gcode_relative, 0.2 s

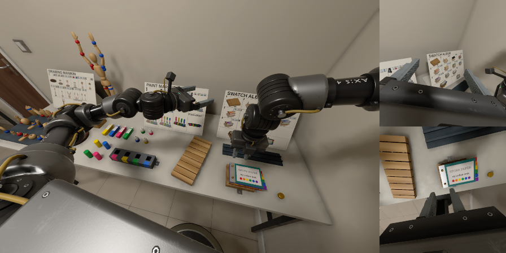R 447 -78 1007, 1 0 -100, 13 -99 0, 34. L 573 131 1173, 79 -60 -13, -60 -80 0, 110. Base. Head 19 46. Camera 121 26 1453, 66 23 -71, 32 -95 0

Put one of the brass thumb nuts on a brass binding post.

T1 G91 G1 X-0.1 Y0.2 Z0.3 A0.0 B-0.2 C0.0 S34.0
M100 (base) 29.8 0.0 0.0
